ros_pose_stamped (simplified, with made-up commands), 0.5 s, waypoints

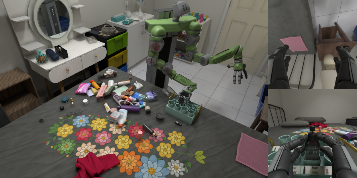R 475 -120 132, 49 -87 -1, -87 -49 2, 18, tips 19 -17 146, 18 17 146, -18 25 146, -18 -27 146. L 646 298 352, 49 9 -87, -29 95 -7, 126, tips 18 74 147, 18 -74 147, -18 -74 147, -18 74 147. Base. Camera 1354 -1029 1163, -71 34 -62, 41 91 3
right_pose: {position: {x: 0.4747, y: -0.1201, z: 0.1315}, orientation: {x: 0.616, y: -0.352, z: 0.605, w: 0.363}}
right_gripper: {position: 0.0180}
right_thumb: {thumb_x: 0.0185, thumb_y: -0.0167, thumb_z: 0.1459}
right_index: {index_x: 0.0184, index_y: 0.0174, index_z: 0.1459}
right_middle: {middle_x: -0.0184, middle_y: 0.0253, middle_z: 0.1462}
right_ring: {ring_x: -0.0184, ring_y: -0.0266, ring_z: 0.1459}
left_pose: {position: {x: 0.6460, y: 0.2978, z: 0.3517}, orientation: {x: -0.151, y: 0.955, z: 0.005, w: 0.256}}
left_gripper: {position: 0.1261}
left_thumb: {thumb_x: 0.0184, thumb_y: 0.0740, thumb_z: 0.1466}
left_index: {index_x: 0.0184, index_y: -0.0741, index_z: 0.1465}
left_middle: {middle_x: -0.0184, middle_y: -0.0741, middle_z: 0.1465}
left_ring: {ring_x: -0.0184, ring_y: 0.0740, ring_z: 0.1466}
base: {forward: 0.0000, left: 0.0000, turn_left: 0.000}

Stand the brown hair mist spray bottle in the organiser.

right_pose: {position: {x: 0.4745, y: -0.1200, z: 0.1160}, orientation: {x: 0.616, y: -0.351, z: 0.605, w: 0.362}}
right_gripper: {position: 0.0010}
right_thumb: {thumb_x: 0.0185, thumb_y: -0.0132, thumb_z: 0.1444}
right_index: {index_x: 0.0184, index_y: 0.0114, index_z: 0.1439}
right_middle: {middle_x: -0.0184, middle_y: 0.0188, middle_z: 0.1447}
right_ring: {ring_x: -0.0184, ring_y: -0.0206, ring_z: 0.1444}
left_pose: {position: {x: 0.6459, y: 0.2977, z: 0.3519}, orientation: {x: -0.151, y: 0.955, z: 0.005, w: 0.256}}
base: {forward: 0.0000, left: 0.0002, turn_left: 0.000}
